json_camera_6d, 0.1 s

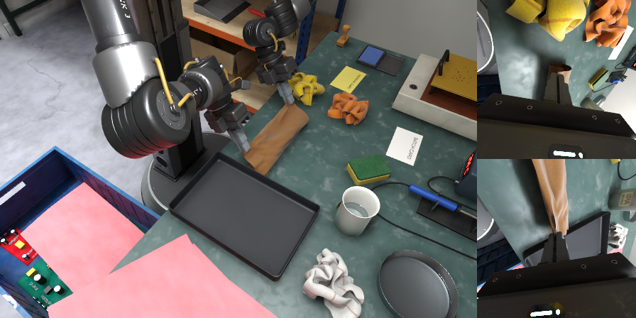R 14 -33 871, 44 75 49, 70 6 -72, 3. L 148 -175 986, 44 76 48, 70 6 -72, 2. Base. Camera 741, 0 -61 -79
{"right": {"position": [0.014, -0.033, 0.871], "rotation": [0.568, -0.654, 0.499, 0.696, 0.058, -0.716], "gripper": 0.003}, "left": {"position": [0.148, -0.175, 0.986], "rotation": [0.571, -0.647, 0.505, 0.696, 0.056, -0.716], "gripper": 0.002}, "base": [0.000, 0.000, 0.000]}

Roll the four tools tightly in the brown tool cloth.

{"right": {"position": [0.010, -0.026, 0.881], "rotation": [0.568, -0.651, 0.504, 0.684, 0.032, -0.729], "gripper": 0.003}, "left": {"position": [0.144, -0.171, 0.996], "rotation": [0.572, -0.647, 0.505, 0.681, 0.031, -0.731], "gripper": 0.003}, "base": [0.000, 0.000, 0.000]}
